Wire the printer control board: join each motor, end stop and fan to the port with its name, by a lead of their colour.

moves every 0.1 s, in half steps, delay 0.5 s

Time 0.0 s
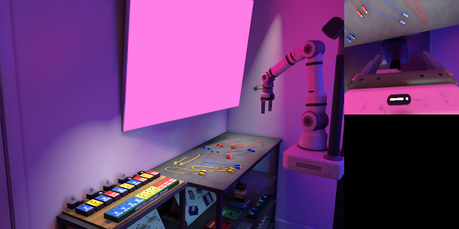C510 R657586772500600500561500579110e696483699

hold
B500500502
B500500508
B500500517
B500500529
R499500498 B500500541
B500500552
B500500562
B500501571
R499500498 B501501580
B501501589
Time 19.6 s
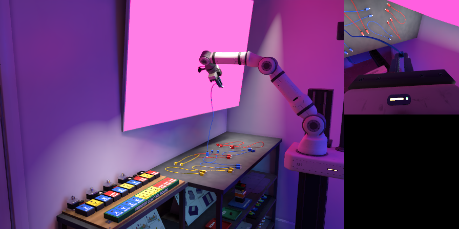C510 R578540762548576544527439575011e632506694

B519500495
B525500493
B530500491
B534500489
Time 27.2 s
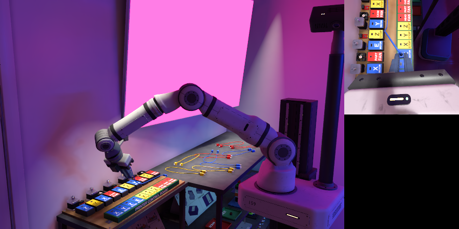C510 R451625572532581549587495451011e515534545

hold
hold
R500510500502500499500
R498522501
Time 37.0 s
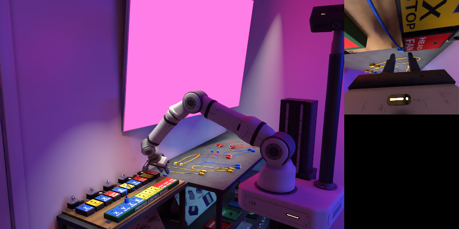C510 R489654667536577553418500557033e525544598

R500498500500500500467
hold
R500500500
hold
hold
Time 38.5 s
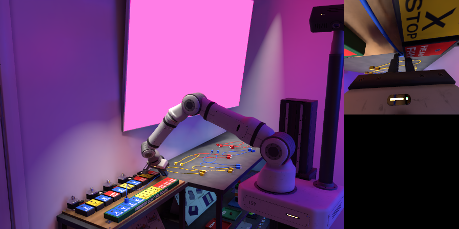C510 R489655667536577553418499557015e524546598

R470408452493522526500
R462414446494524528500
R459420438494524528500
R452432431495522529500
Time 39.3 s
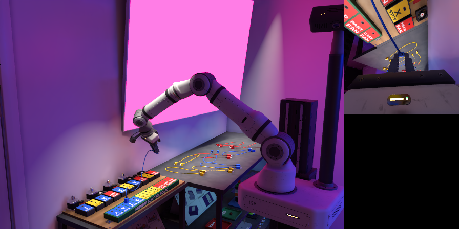C510 R476614649527587542441481578015e533520584

R430488412497522525500
R429496411496522527500
R430500412494522525500
R430498412494522525500
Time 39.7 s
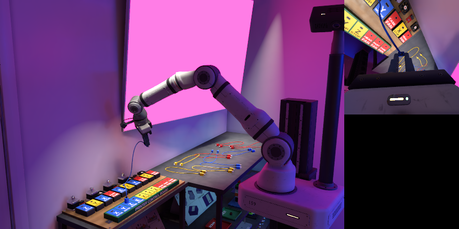C510 R465603635515592536457473586015e535515578

R429500411493524526500
R429504411491524527500
R433508413490524526500
R431510414490526526500
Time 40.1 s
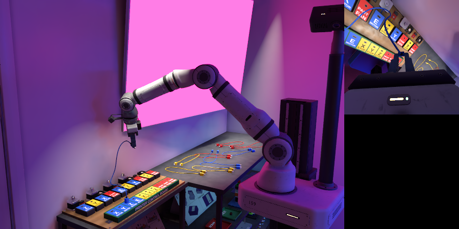C510 R450600616503594533479468593015e533514570

R433518416490526526500
R435528419490526526500
R440538425492526525500
R445552431493526526500
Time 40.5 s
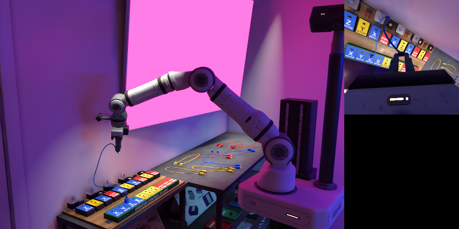C510 R435601597490595529502471596015e528517562

R450568437493524526500
R456582445492522525500
R462590456493520523500
R472598468494514518500
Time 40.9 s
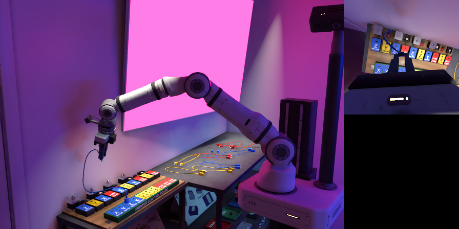C510 R420604578477594526526480595015e523523555

R483598478494508512500
R493582491
R499560498500502503500
R501530502
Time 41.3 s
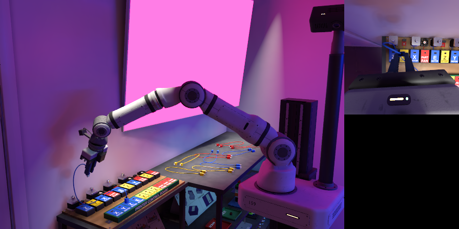C510 R409618565465590526545492589015e517531548

R501510502
hold
hold
R497510500499500498500
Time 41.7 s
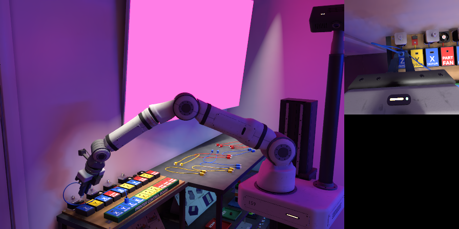C510 R405639560459587525552500585015e511542546

R496522501
R498522501
R500512500
R500510500
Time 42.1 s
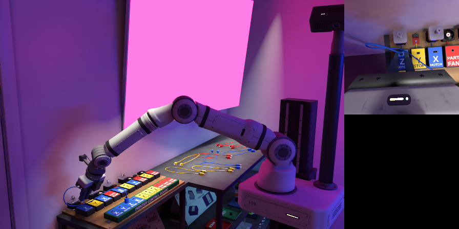C510 R405643560458587526553500585015e510544546

R500514500
R500516500
R500520500
R500526500
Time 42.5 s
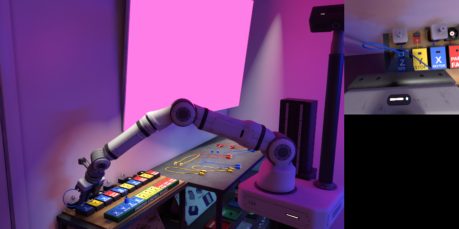C510 R404646560459587525553500585015e509547546

R500532500
R498536501
R498540501
hold
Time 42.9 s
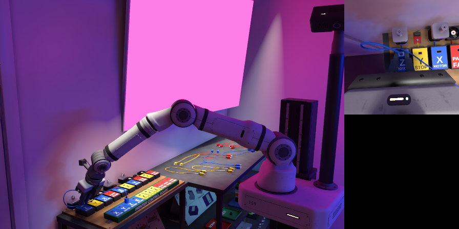C510 R404647560458587526553500585015e509548546

hold
R500512500
R500500500
R500498500
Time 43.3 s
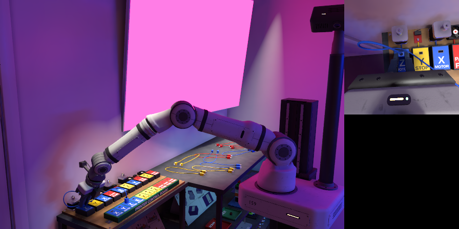C510 R404649560458587526553500585015e508549546

hold
hold
R500498500500500500513
hold
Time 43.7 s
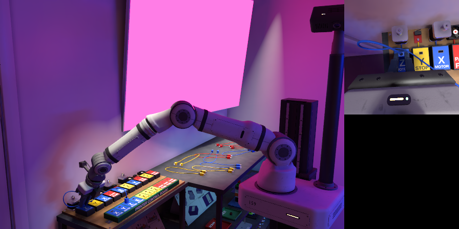C510 R404649560458587526553500585015e508549545

hold
hold
hold
hold
hold
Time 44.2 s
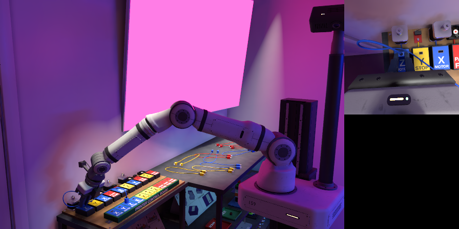C510 R404649560459587525553500585015e508549546

hold
R509474493
R521448488
R537428491503498498500
R550428501505498493500
R548444515505496491500
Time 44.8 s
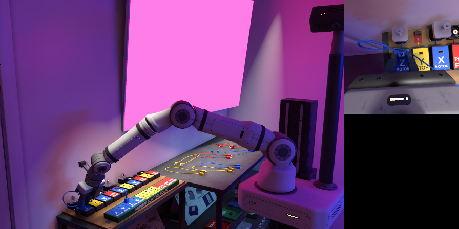C510 R404649560459587525553500585028e508549546

R547466529507496487500
R559476548511494481500
R573474562514492479500
R585470571514492476500
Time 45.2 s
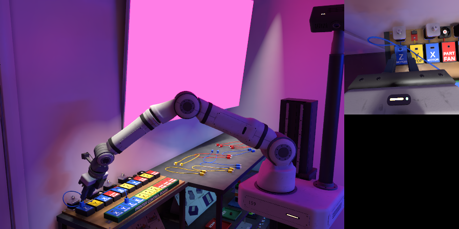C510 R410638558459587526552499586028e512540545

R586474572514492473500
R587480574513492472500
R588482575513494472500
R590486577510494471500
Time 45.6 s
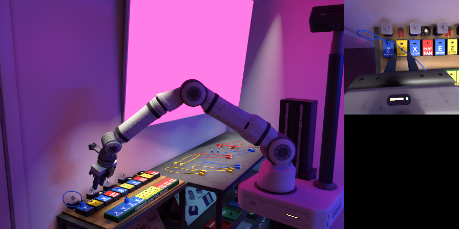C510 R422630566468590531548487587028e519528547

R588490575509494470500
R587494574509496470500
R587494574506496469500
R590498574503498469500
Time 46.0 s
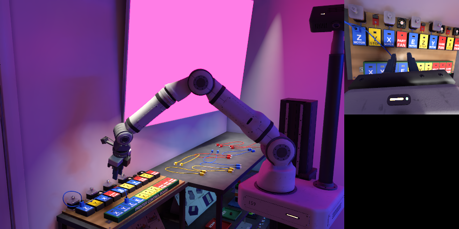C510 R443624583485591539537469588028e528517554

R591498576503498469500
R588500575503498469500
R587500574501500469500
R589500573499500470500
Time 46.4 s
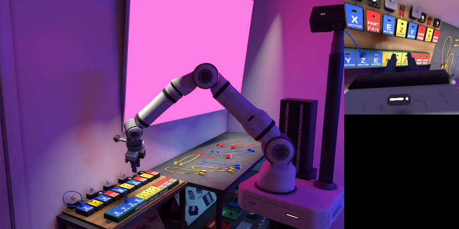C510 R460623597501590543527458587028e532513558

R589500573498502471500
R589498573495502471500
R586500572493504472500
R586500572493506472500
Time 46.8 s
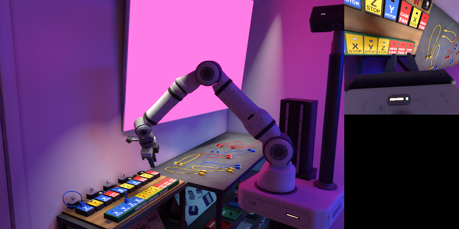C510 R479622613520587545515452587028e535511566

R587500571492506473500
R586498572491506476500
R586498572490506478500
R585498571490508478500
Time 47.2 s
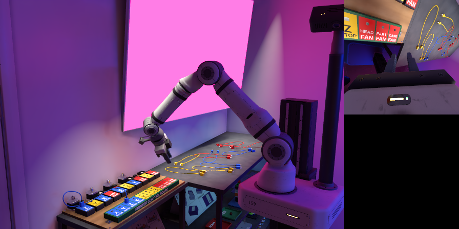C510 R498622629539582542505453588028e538511575

R585500571488508479500
R585500571488508482500
R585500571488510482500
R583502569486510483500
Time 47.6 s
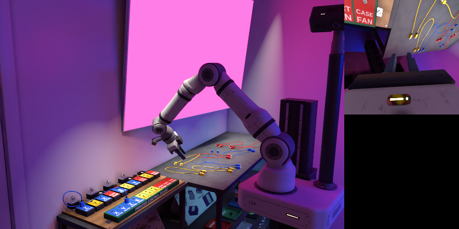C510 R517622644555576534501459591028e541513585

R583506569486510483500
R585508568486512486500
R583512569486512486500
R581518569486510488500
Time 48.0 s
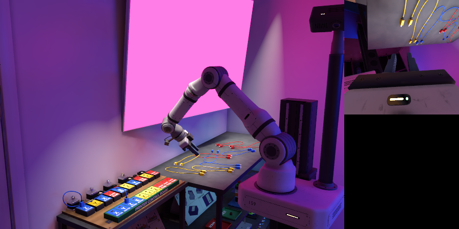C510 R538622661569569521502469595028e547518601

R579526567484510490500
R578532563484510490500
R576540563484510490500
R571548561485508491500
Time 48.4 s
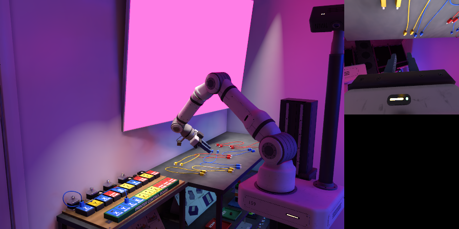C510 R554623674577563509507478597028e551524611

R570556559487508493500
R566564554488508494500
R556568548490506497500
R535564531496504498500
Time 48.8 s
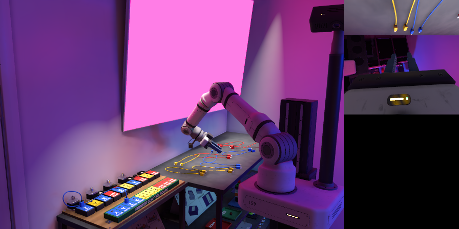C510 R572630688582557495513489599028e558536625

R514552512
R502530503
hold
R500500500
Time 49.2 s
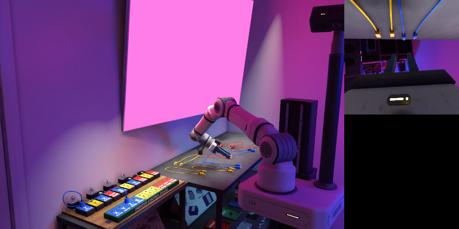C510 R587642701584552484520499598028e565556637

hold
R503502498
R514506489
R526510482500498503500
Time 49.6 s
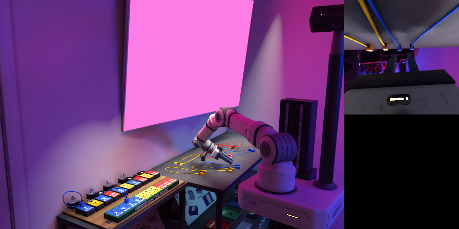C510 R590651704584552482521500598028e567569641

R533516484
R532520489
R525522496
R517518496
R509512498
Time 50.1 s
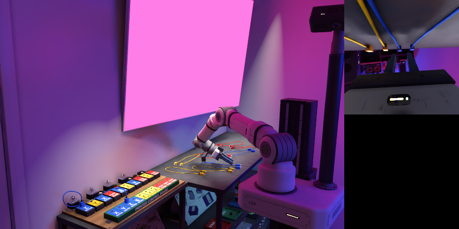C510 R592653702584552483521500598028e569566641

hold
hold
hold
R499498498501500502472
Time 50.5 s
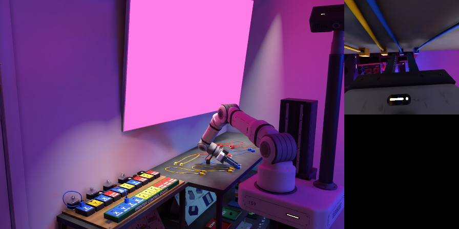C510 R598656700583553483520500598028e571565642

hold
hold
R500500500
hold
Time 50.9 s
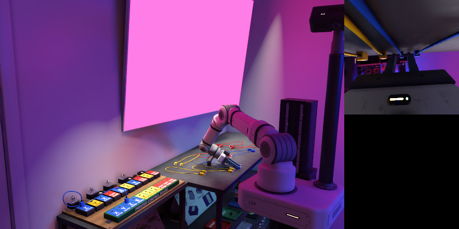C510 R599658700583553483520500598028e571566642

hold
hold
hold
R500472500
